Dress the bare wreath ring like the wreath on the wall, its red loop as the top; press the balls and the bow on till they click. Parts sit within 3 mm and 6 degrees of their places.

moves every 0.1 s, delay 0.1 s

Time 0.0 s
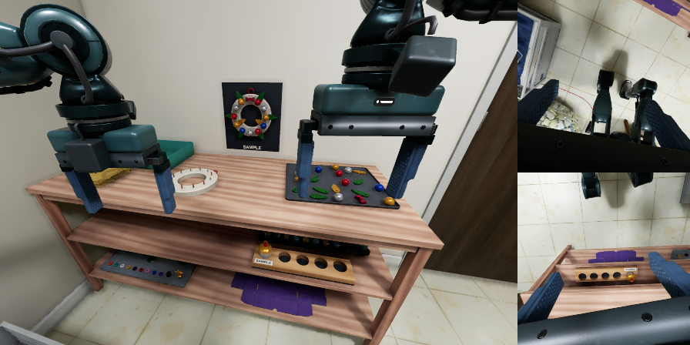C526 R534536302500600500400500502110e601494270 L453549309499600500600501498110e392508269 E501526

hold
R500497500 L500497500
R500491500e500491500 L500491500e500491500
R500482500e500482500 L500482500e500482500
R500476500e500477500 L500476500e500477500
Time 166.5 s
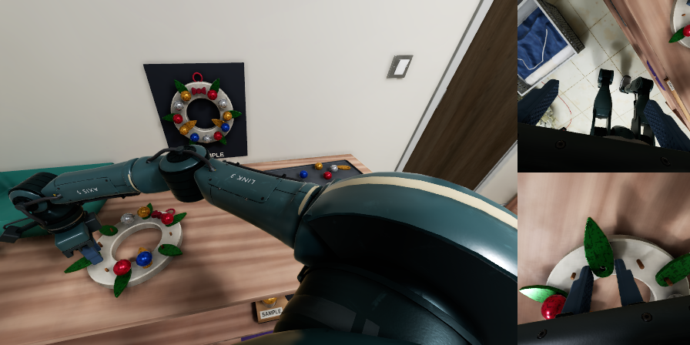C535 R399617317500600500433500575029e473551318 L407544240500600499565501576110e400503167 E450535

R500510500
R500509500
hold
hold
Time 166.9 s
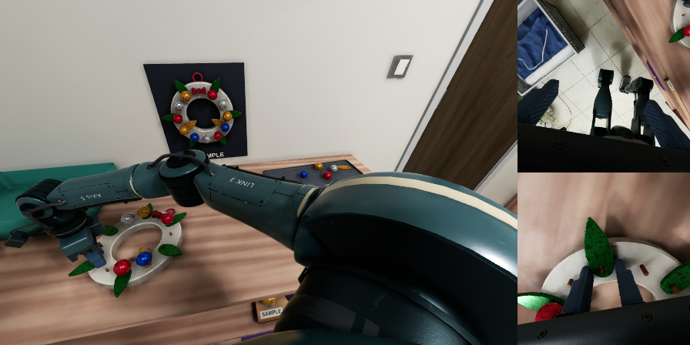C535 R399621317500600500433501575029e473553317 L407544240500600499565501576110e400503167 E450535

hold
hold
hold
R499500500
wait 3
R500500500500500500506
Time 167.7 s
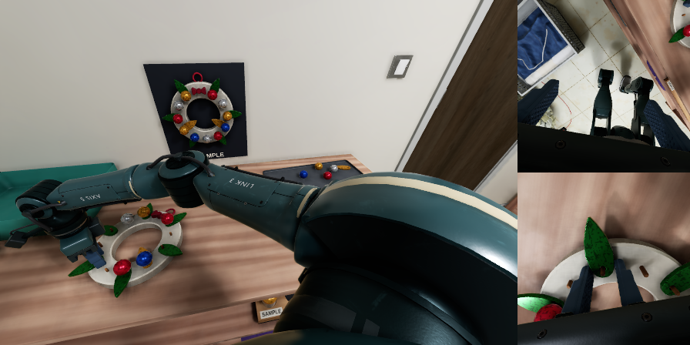C535 R399621317500600500433500575029e473553317 L407544240500600499565501576110e400503167 E450535

hold
hold
hold
R500494500
R500484500
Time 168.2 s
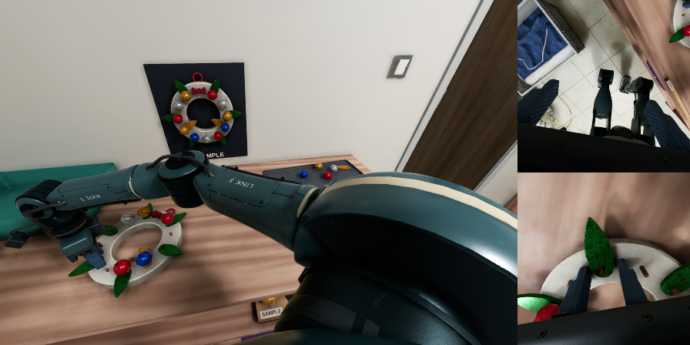C535 R399621317500600500433500575035e473553317 L407544240500600499565501576110e400503167 E450535

R503474502
R509469505501500499500
R520472512502499499511
R535481520502499498500
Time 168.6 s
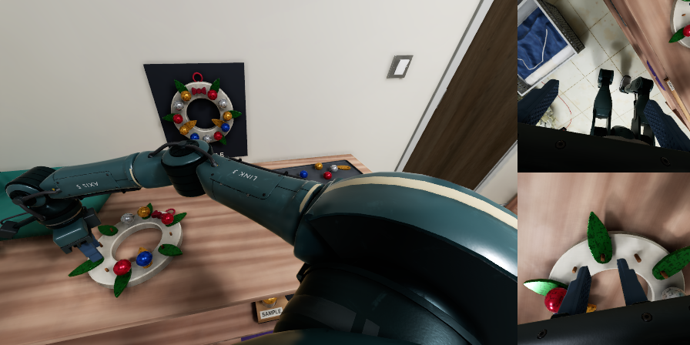C535 R401612318500600500433500575035e475548320 L407544240500600499565501576110e400503167 E450535

R547490528501499497500
R551496530501499497500
R551499530502499498500
R551500530502499498500
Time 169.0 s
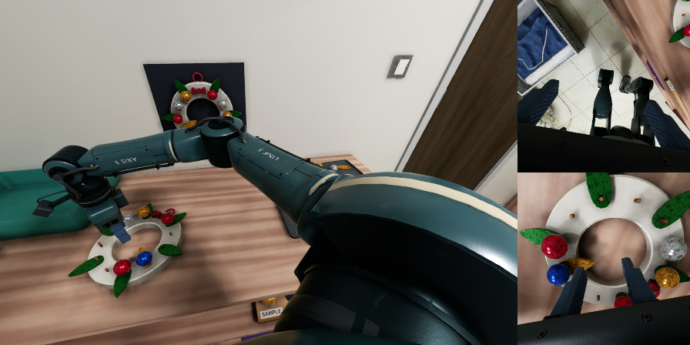C535 R418606328503600503432500574046e490543336 L407544240500600500565501576110e400503167 E450535

R552501530501499497500
R552501530501499497500e546494520
R551500530502499497500
R550499530502499498500
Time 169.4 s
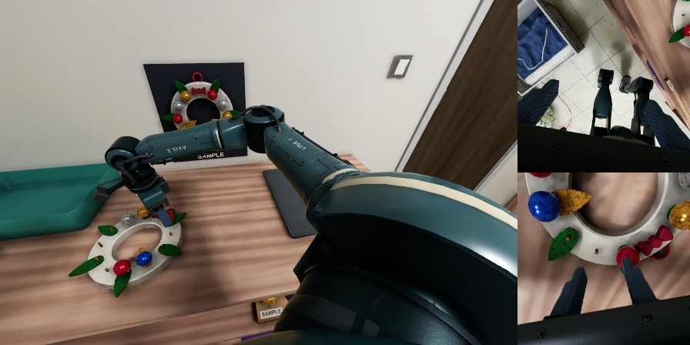C535 R440607341506600506431500572046e510541347 L407544240500600500565501576110e400503167 E450535

R551501530502499497500
R551500530502499497500
R551500530502499497500
R551500530502499498500
